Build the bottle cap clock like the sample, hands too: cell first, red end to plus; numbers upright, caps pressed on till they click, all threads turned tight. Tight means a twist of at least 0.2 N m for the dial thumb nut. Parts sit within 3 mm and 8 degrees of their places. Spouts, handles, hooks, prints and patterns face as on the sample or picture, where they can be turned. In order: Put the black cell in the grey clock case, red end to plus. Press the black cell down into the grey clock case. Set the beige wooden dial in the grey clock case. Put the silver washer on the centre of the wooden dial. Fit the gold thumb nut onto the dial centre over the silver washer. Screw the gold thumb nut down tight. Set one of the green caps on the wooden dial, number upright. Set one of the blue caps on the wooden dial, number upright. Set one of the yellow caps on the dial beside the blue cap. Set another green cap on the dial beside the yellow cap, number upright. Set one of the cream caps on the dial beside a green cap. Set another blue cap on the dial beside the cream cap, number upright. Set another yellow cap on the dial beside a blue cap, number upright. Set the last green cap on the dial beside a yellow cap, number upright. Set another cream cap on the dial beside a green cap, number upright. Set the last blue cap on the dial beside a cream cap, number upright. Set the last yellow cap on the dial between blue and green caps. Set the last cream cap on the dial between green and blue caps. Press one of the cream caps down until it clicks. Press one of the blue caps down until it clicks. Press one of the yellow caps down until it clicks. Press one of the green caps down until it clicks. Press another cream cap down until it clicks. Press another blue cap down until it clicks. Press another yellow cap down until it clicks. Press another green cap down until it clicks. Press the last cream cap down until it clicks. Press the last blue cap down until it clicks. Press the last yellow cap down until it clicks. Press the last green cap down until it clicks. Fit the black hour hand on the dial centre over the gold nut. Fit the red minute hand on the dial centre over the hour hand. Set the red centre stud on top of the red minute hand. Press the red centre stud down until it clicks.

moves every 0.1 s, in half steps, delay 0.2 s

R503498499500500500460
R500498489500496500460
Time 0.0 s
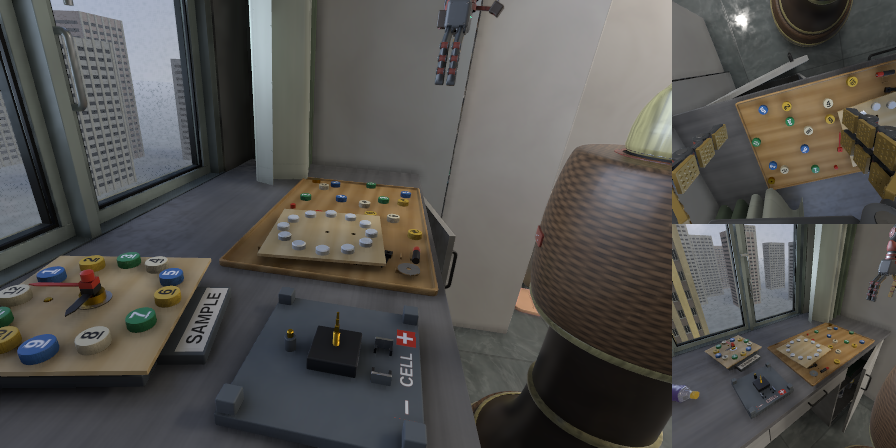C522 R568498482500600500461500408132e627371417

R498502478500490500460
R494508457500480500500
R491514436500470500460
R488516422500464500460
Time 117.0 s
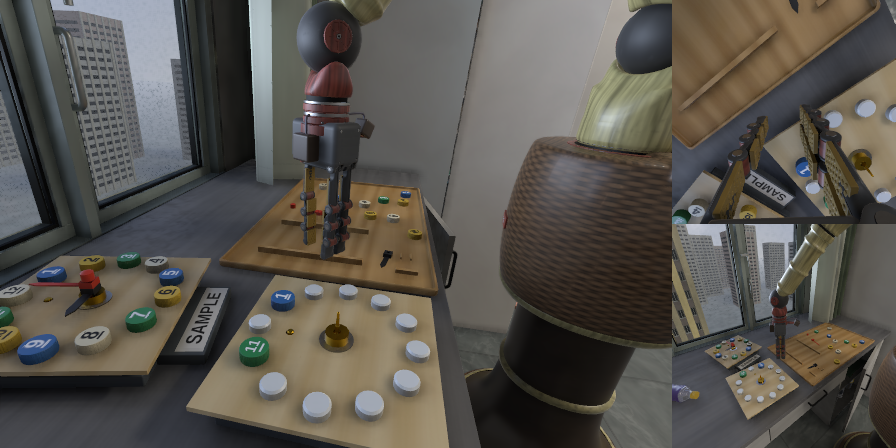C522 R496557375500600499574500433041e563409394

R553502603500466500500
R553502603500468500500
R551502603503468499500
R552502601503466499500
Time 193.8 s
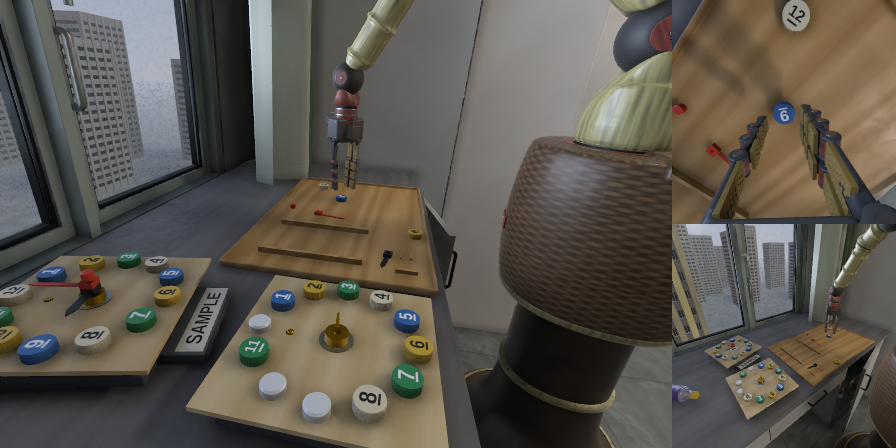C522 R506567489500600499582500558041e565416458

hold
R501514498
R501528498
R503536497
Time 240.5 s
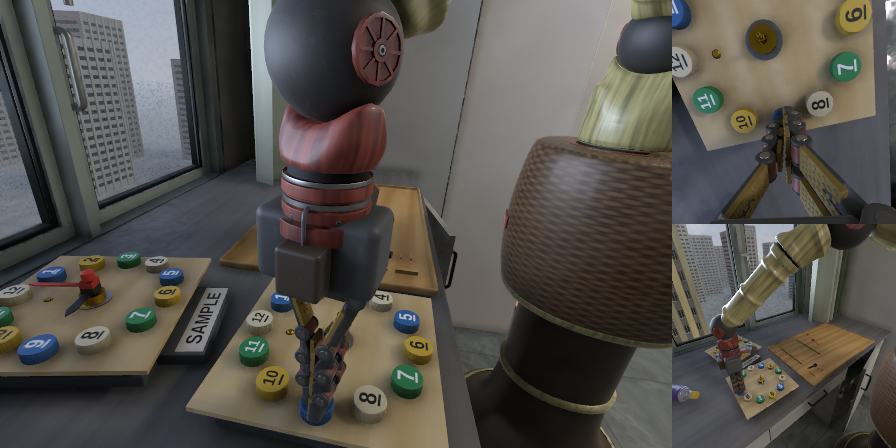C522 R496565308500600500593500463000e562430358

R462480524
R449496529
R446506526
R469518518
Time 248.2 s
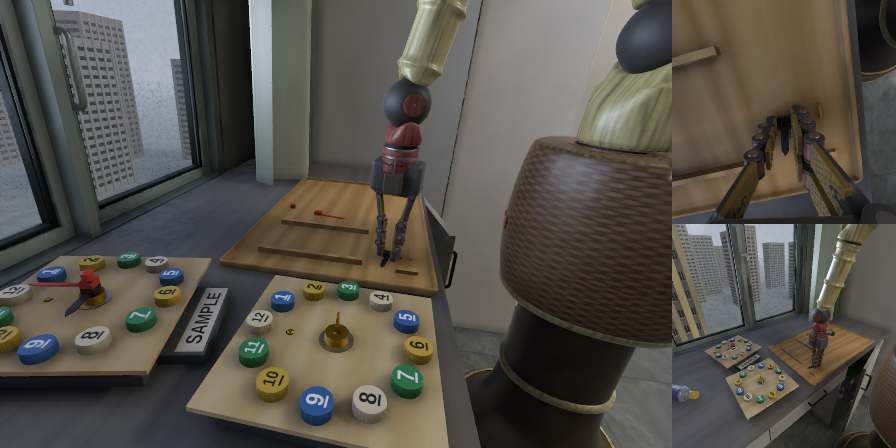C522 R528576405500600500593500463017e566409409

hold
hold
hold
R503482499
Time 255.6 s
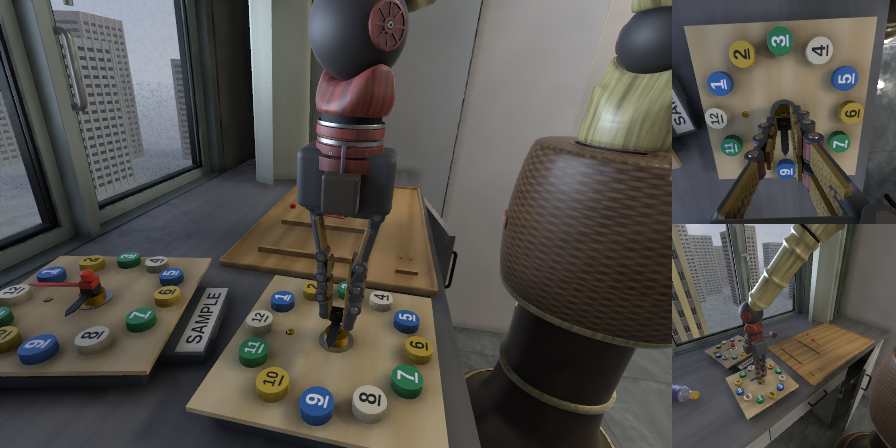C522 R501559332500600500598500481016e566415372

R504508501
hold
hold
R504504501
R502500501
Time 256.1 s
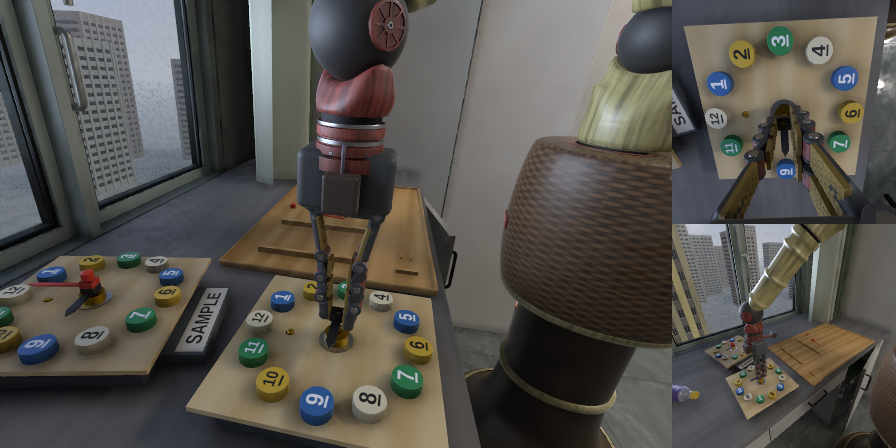C522 R501559332500600500598500481016e565415372

hold
R499500502
R500500500
hold
R503500499
R503500497
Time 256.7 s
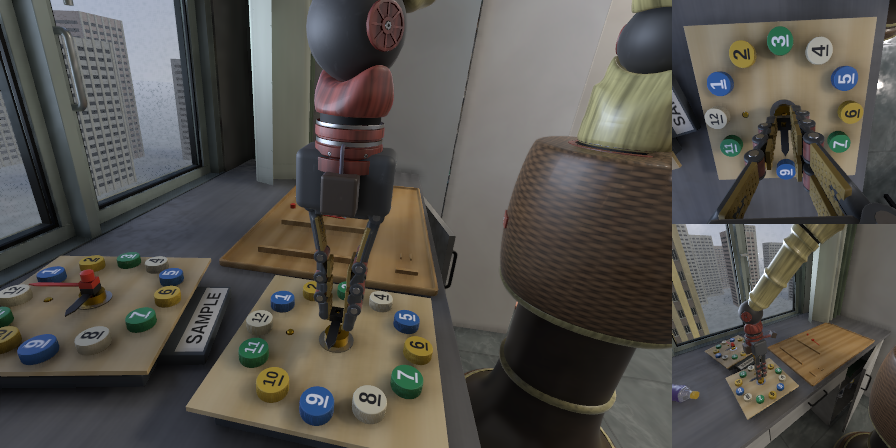C522 R501559332500600501598500481016e565415372

R505500498
R506500500
R506500502
R505500504498500499500
R503500503
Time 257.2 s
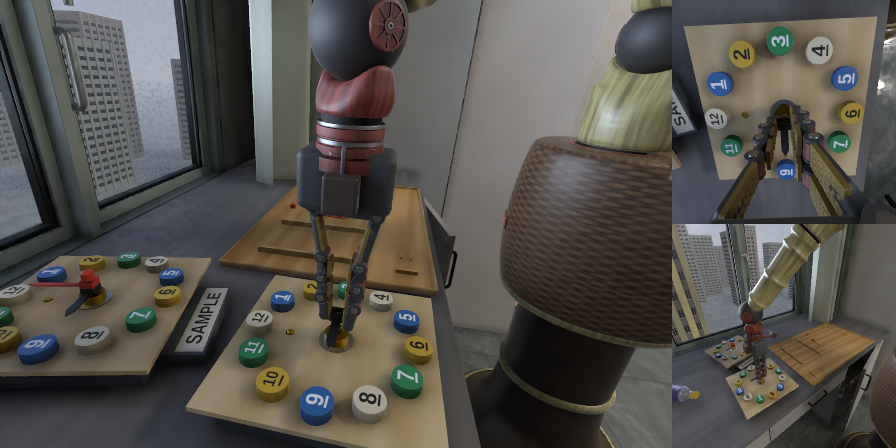C522 R501559332499600501598501481016e566415371

hold
R501500503
hold
R502504501
R504508501
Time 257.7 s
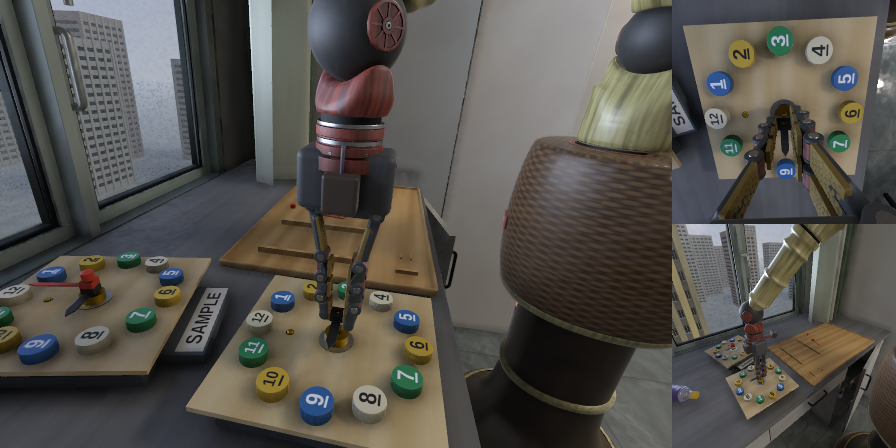C522 R501559332500600500598500481016e566415372

hold
hold
R504504501
R502500501
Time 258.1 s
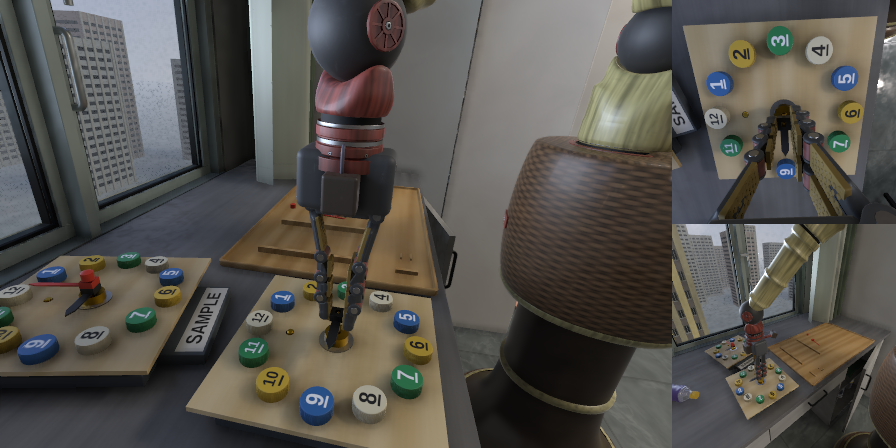C522 R501559332500600500598500481016e565415372

hold
R499500502
R500500500
hold
R501500498
R503500497
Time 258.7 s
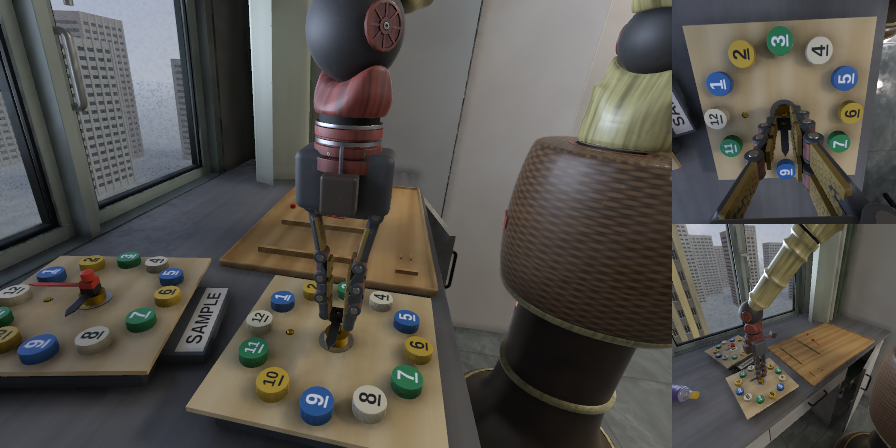C522 R501559332500600500598500481016e565416372

R505500498
R506500500
hold
R505500504
hold
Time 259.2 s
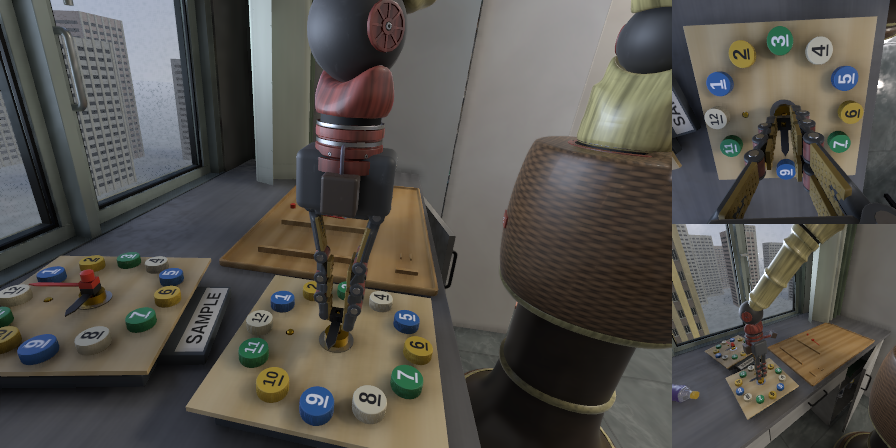C522 R501559332500600500598500481016e566415372

R502500505
R500500504
R499500502
R502504501
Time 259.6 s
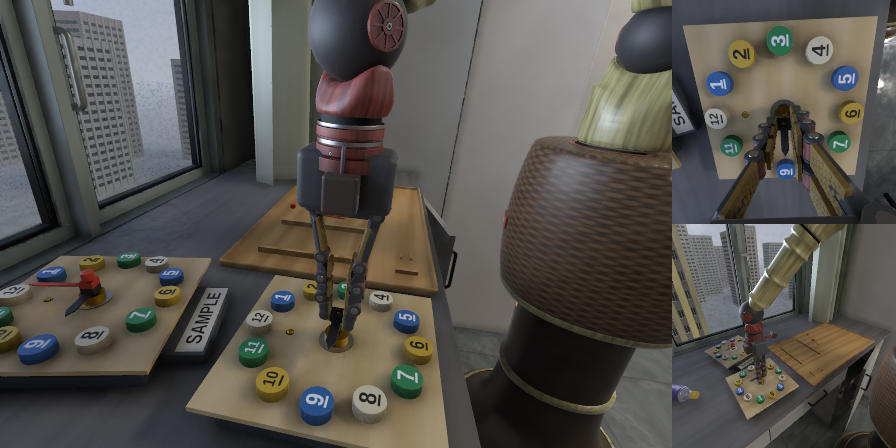C522 R501559332500600500598500481016e566415372

R504508501
hold
R504508501
hold
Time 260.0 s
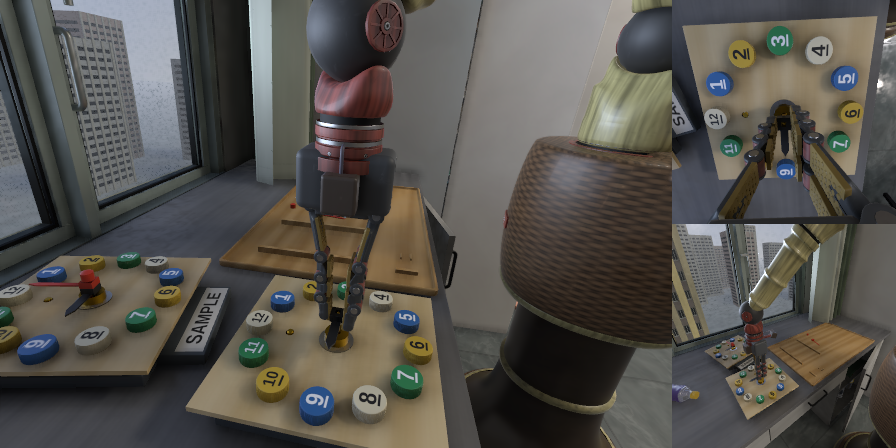C522 R501559332500600500598500481016e565415372

hold
R504512501
R506514502
R506514502
hold
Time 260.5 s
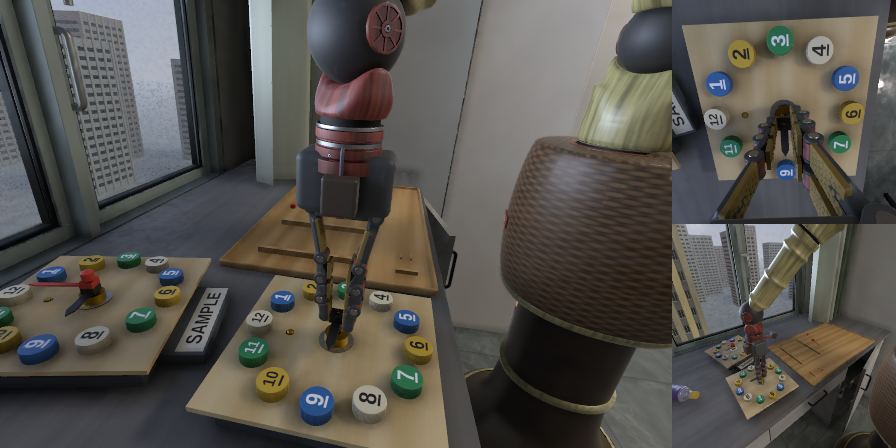C522 R501559332500600500598500481016e565416372

hold
hold
R504518501
R504530501
R504532501
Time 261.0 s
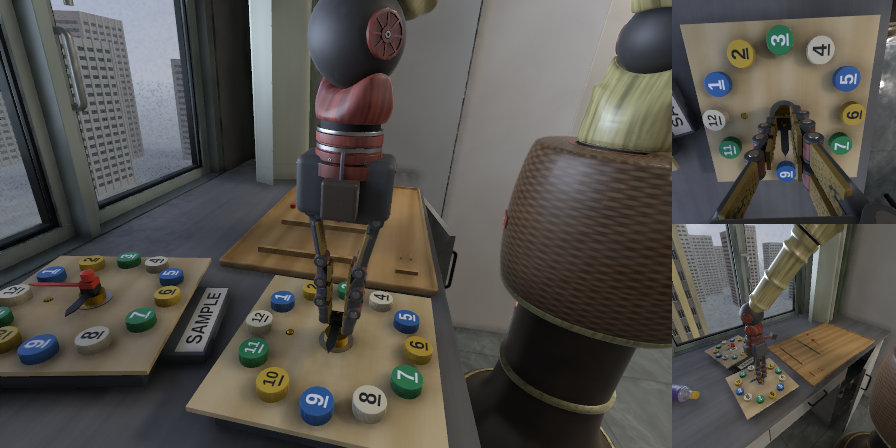C522 R501560332500600500598500481016e565416371

R506524502
R506516502
R506514502
R506516502
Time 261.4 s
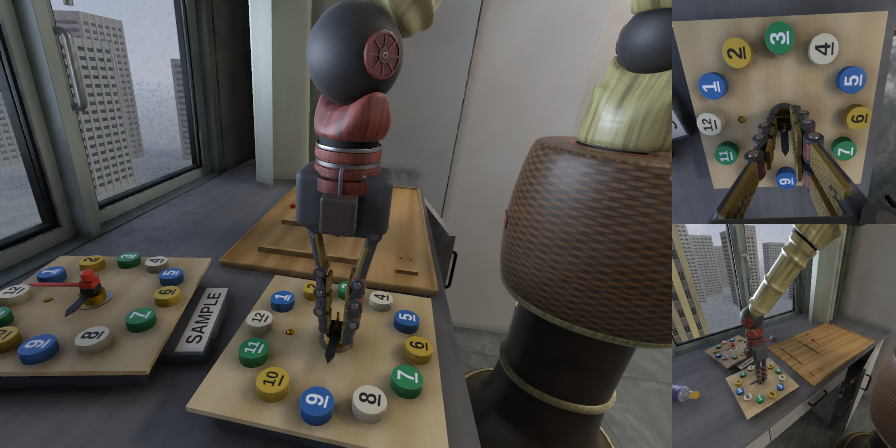C522 R501564332500600500598500481016e564419371

hold
hold
R507520503
R507524503
R509526504
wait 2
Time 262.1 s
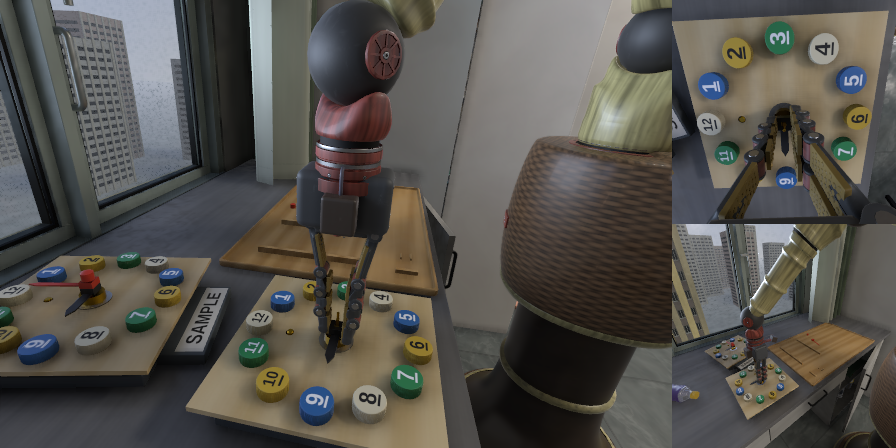C522 R501564332500600500598500481016e564419370

R507520503
R506514502
R504510501
R504508501500500500510
R504508501500500500506
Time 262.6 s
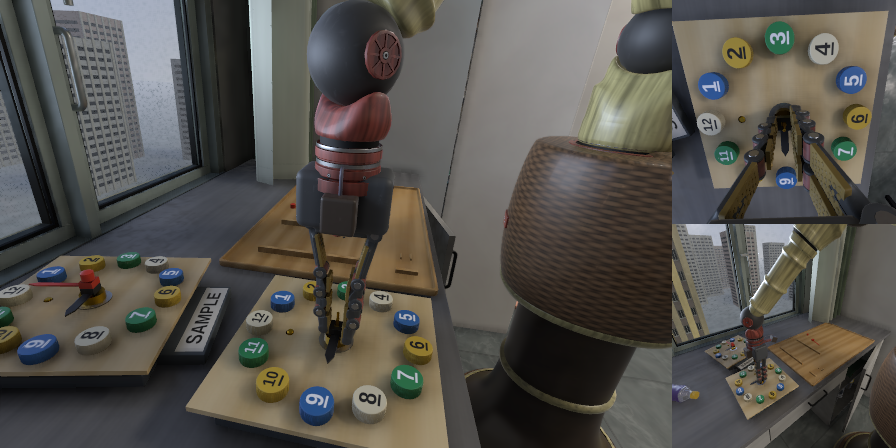C522 R501564332500600500598500481016e564419370

hold
hold
hold
hold
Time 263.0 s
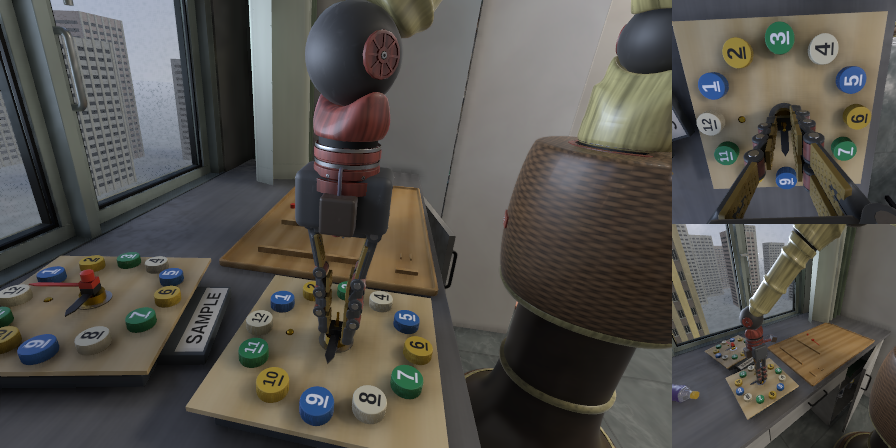C522 R501564332500600500598500481018e564419371

hold
hold
R506488502
R506472502
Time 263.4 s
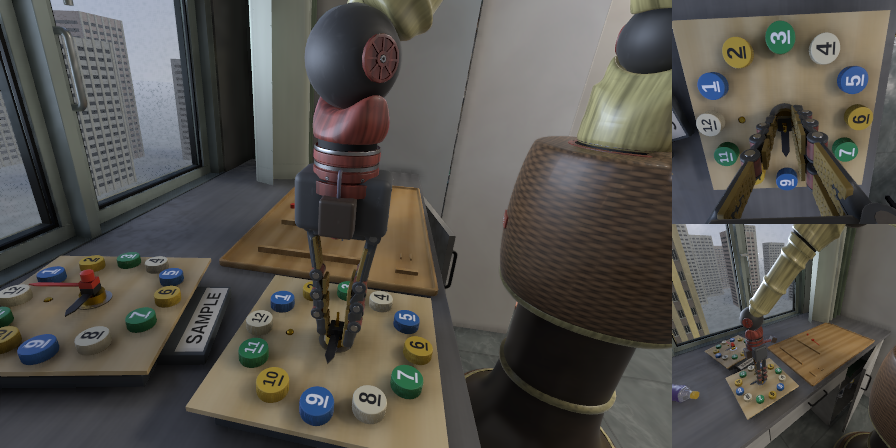C522 R501564332500600500598500481022e564419371

R503448508
R503436520
R499442549500502500500
R496462578500504500500
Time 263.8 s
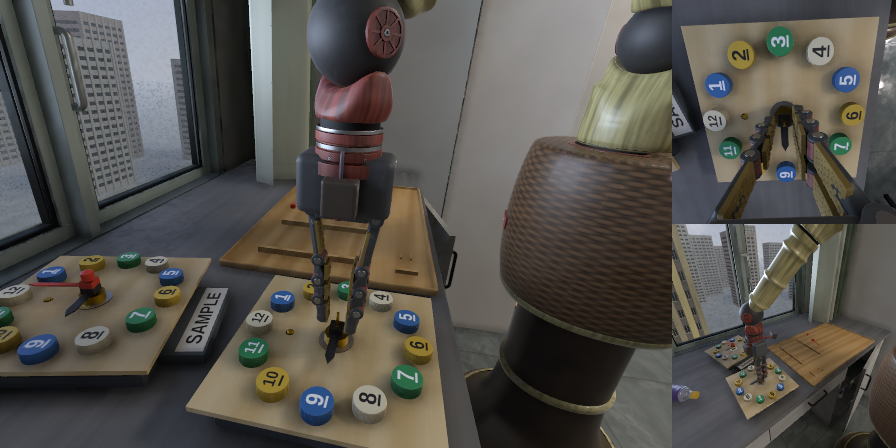C522 R501558333500600500598500481022e565415372

R493484603500504500500
R491498613500504500500
R492506615500504500500
R492508615502504501500
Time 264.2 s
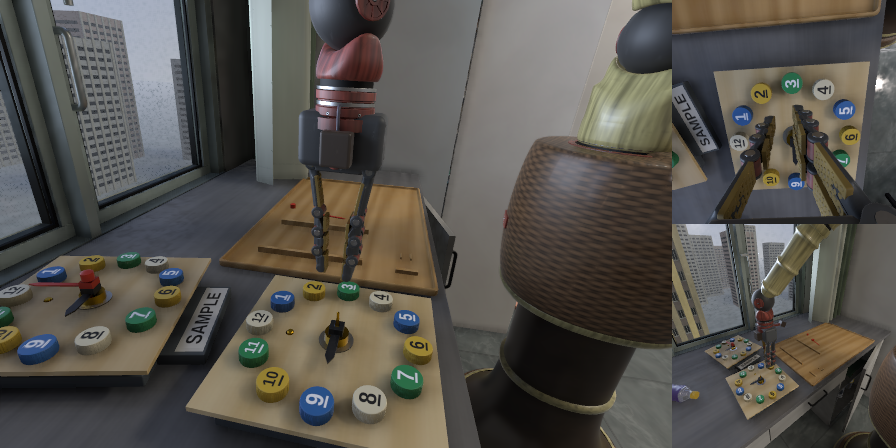C522 R500552349500600500598500479022e567408381

R494508616502504501500
R492508615502504501500
R492508615502504501500
R492510615502504501500
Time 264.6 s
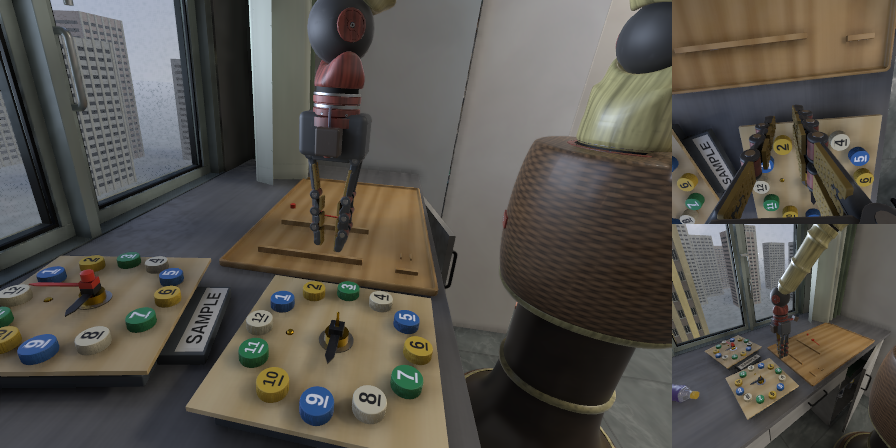C522 R498554373500600499597500476022e565406393

R492510615
R494508616503504499500
R492508615502504501500
R492510615502504501500
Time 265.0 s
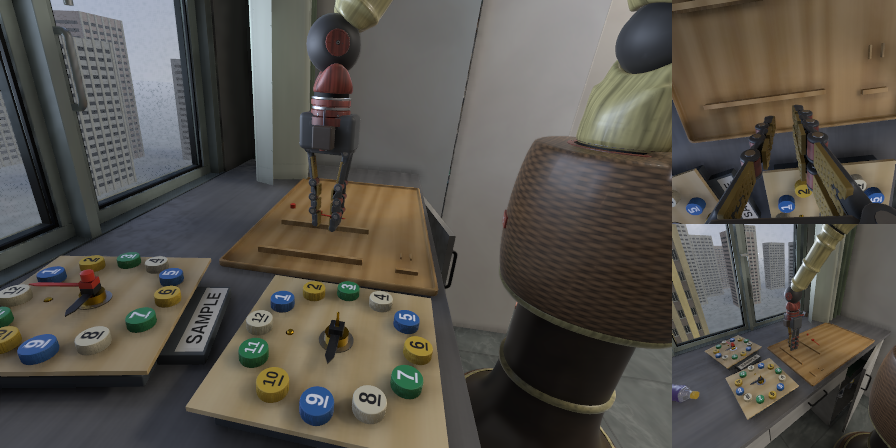C522 R495557397500600499597500474022e563406405

R492510615502504501500
R492508615502504501500
R490508615502504501500
R490508615502504501500
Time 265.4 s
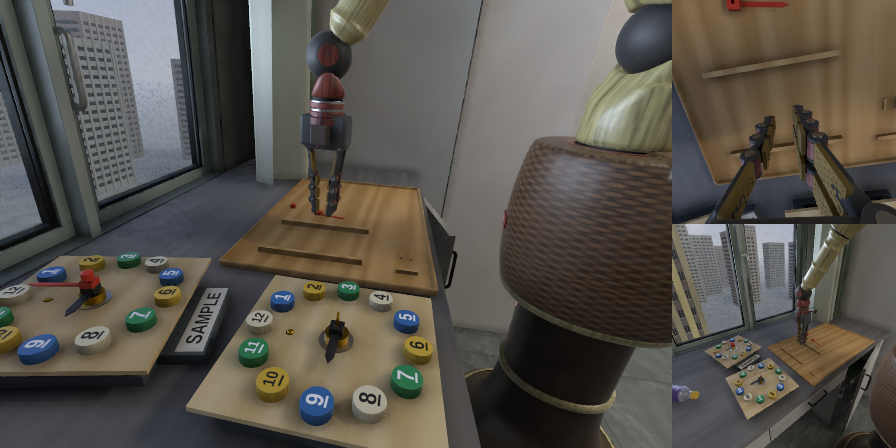C522 R494559421500600500596500471022e561407418

R492512615
R492514611502504501500
R493520597
R495524578
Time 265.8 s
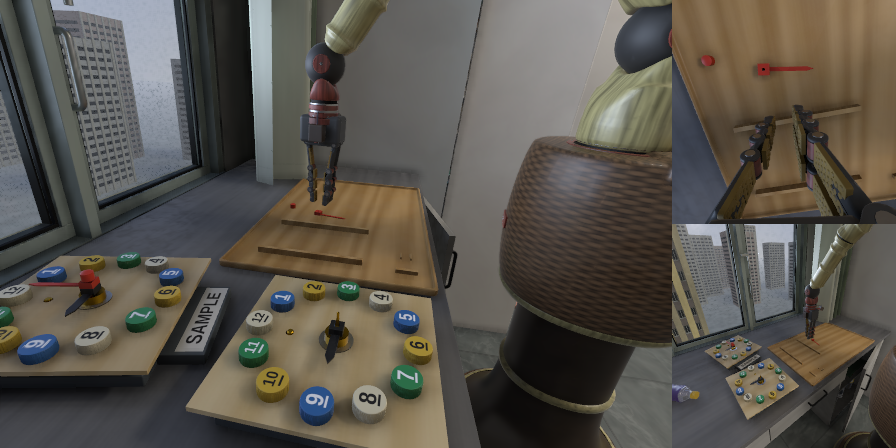C522 R491562445500600500595500469022e559411431

R498526549502502501500
R499522523
R501512507
hold
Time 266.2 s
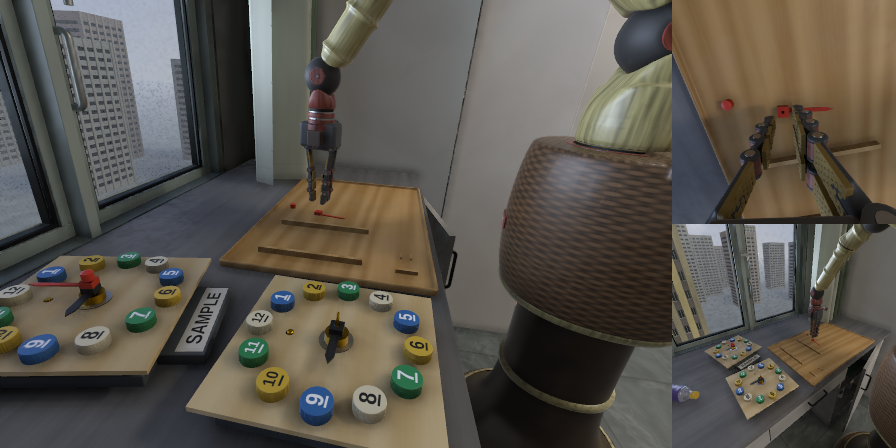C522 R490568459500600500594500467022e556417441

hold
hold
R502514501
R503528499
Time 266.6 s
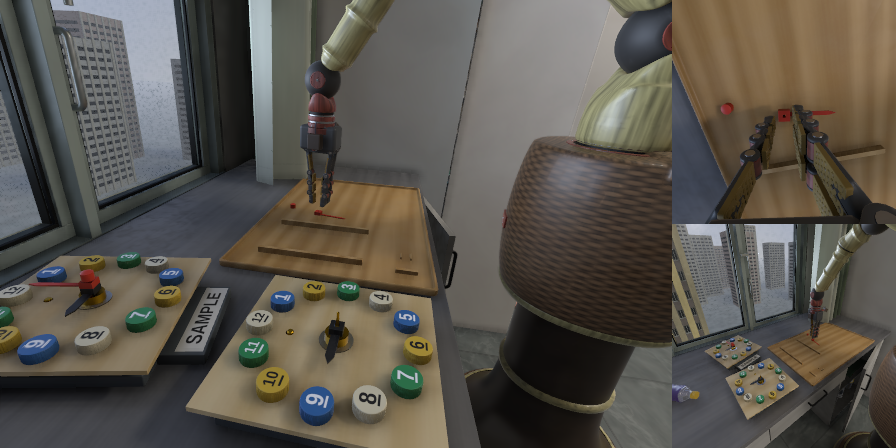C522 R490569459500600500594500467022e556418441

R503536499
R500528500
R504518500
hold
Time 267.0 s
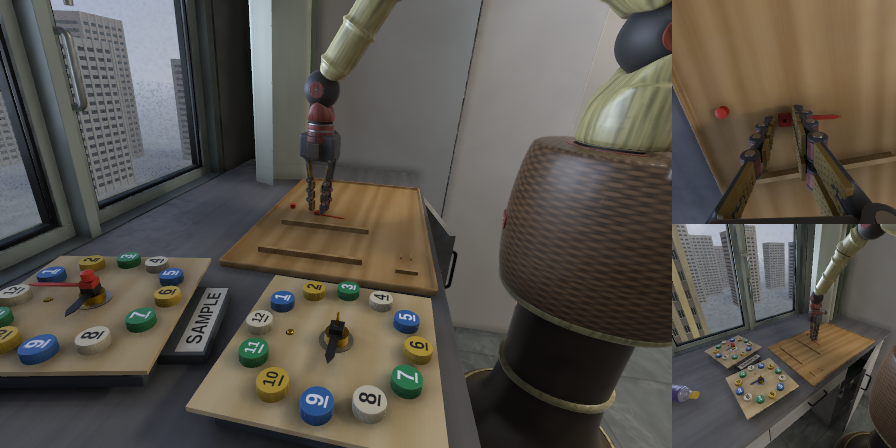C522 R490575459500600500594500467022e554422442

R504498500500500500490
R504498501500500500478
hold
hold
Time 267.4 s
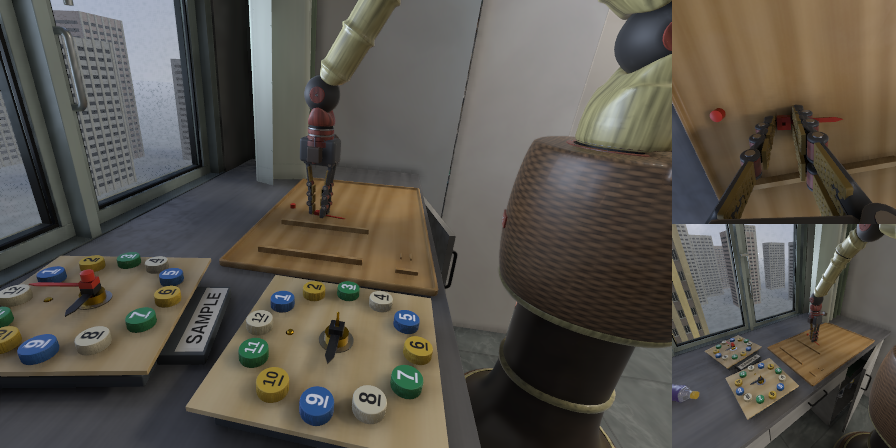C522 R490576459500600500594500467022e553423442

hold
hold
hold
hold
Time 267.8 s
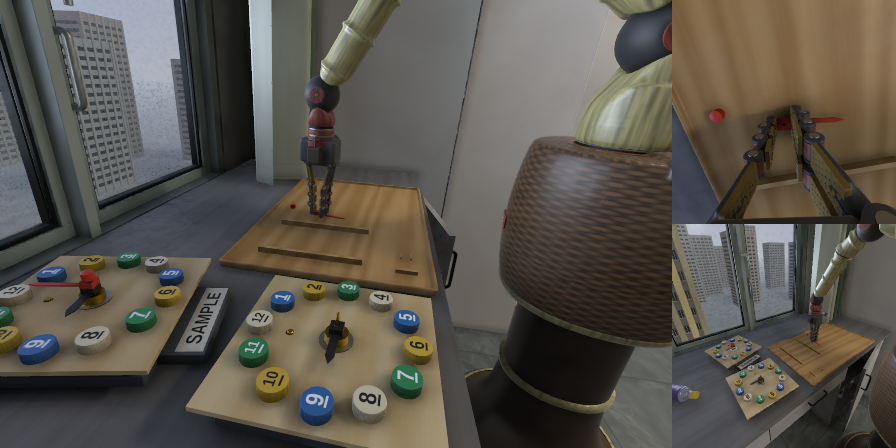C522 R490576459500600500594500467017e553423442

hold
hold
hold
hold
